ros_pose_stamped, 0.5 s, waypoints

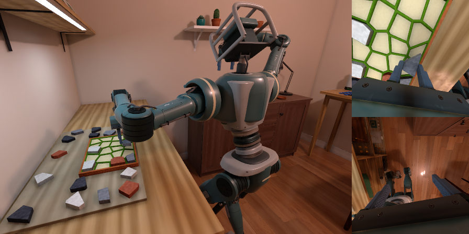R 340 -241 360, 0 0 -100, 0 -100 0, 110. L 242 490 78, -1 0 -100, -13 -99 0, 36. Base. Camera -488 663 462, 80 -49 -36, -53 -85 -1
right_pose: {position: {x: 0.3400, y: -0.2408, z: 0.3602}, orientation: {x: 1.000, y: 0.000, z: 0.000, w: 0.000}}
right_gripper: {position: 0.1100}
left_pose: {position: {x: 0.2421, y: 0.4902, z: 0.0776}, orientation: {x: 0.998, y: -0.067, z: -0.007, w: 0.002}}
left_gripper: {position: 0.0360}
base: {forward: 0.0000, left: 0.0000, turn_left: 0.000}

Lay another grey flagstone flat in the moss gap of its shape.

right_pose: {position: {x: 0.3398, y: -0.2410, z: 0.3602}, orientation: {x: 1.000, y: 0.000, z: 0.000, w: 0.000}}
left_pose: {position: {x: 0.2607, y: 0.4744, z: 0.0683}, orientation: {x: 0.993, y: -0.121, z: -0.004, w: 0.002}}
left_gripper: {position: 0.0283}
base: {forward: 0.0001, left: 0.0000, turn_left: 0.000}
